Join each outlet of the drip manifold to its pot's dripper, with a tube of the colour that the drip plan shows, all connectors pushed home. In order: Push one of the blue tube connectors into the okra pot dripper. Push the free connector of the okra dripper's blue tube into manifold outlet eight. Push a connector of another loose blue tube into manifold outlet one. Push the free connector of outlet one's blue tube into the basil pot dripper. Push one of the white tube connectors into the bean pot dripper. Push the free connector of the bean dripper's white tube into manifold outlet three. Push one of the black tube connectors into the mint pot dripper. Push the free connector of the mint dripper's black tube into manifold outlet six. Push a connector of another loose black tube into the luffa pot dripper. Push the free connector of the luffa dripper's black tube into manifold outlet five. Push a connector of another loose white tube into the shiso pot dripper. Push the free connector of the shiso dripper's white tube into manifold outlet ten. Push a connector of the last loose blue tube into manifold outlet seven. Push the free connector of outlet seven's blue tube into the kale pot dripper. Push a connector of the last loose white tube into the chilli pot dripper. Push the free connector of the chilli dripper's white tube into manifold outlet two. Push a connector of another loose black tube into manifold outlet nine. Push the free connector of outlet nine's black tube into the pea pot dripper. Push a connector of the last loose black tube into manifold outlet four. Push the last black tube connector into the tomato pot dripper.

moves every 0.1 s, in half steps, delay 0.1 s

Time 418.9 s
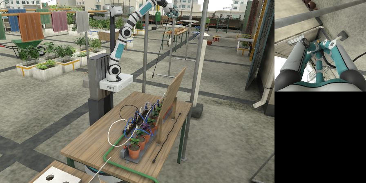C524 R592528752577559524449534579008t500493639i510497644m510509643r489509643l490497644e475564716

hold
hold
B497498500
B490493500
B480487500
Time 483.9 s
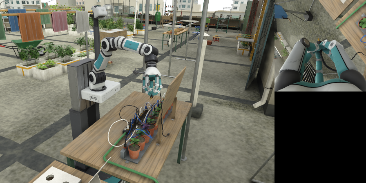C524 R523615505504578438562546563007t500493638i509498644m508509644r488508642l490495646e451573618

R480380508488504489500
R477380509488506489500
R477380509488506489500
R475380511488504489500
R471382512488504489500
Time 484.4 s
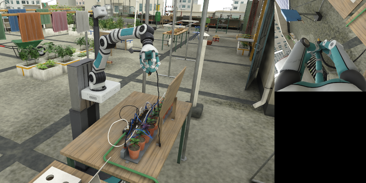C524 R519582507509570430570546555007t500493638i509498644m508509644r488508642l490495646e447570622

R468384513488506489500
R466386517488506489500
R459388520488506489500
R450390524488506489500
R440400530488504489500
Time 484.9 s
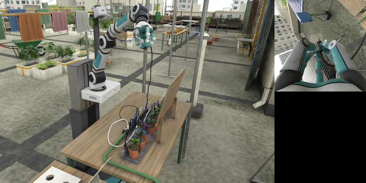C524 R510551511512561422577544546007t500493638i509498644m508509644r488508642l490495646e446569623

R433414532489506485500
R445444525496516472500
R468476515505524460500
R484494507508528453500
R483494504511530451500
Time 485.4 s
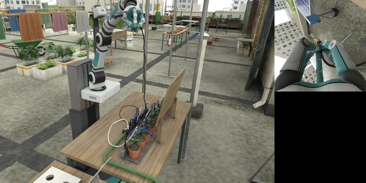C524 R497532517515554417592523532007t500493638i509498644m508509644r488508642l490495646e439565628

R478492505510530453500
R478492507510530453500
R480492508511530451500
R480492506511530451500
R478494505510530453500
